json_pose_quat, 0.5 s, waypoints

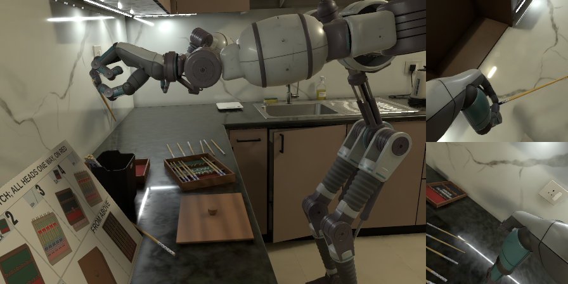R 676 -331 1066, 0 0 -100, 100 0 0, 119, tips 21 -14 152, 30 130 154, 6 130 154. L 936 519 1190, 86 7 -51, -48 47 -74, 0, tips 24 -48 133, 27 -68 136, 9 -55 81. Base. Camera 814 1361 1284, -16 -95 -28, -98 18 -4
{"right": {"position": [0.676, -0.331, 1.066], "rotation": [0.000, 0.707, 0.707, 0.000], "gripper": 0.119, "thumb": [0.021, -0.014, 0.152], "index": [0.030, 0.130, 0.154], "middle": [0.006, 0.130, 0.154]}, "left": {"position": [0.936, 0.519, 1.190], "rotation": [0.437, -0.463, 0.736, -0.229], "gripper": 0.000, "thumb": [0.024, -0.048, 0.133], "index": [0.027, -0.068, 0.136], "middle": [0.009, -0.055, 0.081]}, "base": [0.000, 0.000, 0.000]}

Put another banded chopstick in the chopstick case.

{"right": {"position": [0.676, -0.332, 1.066], "rotation": [0.001, 0.707, 0.707, -0.001], "middle": [0.006, 0.130, 0.155]}, "left": {"position": [0.865, 0.452, 1.176], "rotation": [0.352, -0.553, 0.688, -0.311], "gripper": 0.001, "thumb": [0.024, -0.051, 0.131], "index": [0.028, -0.065, 0.134]}}
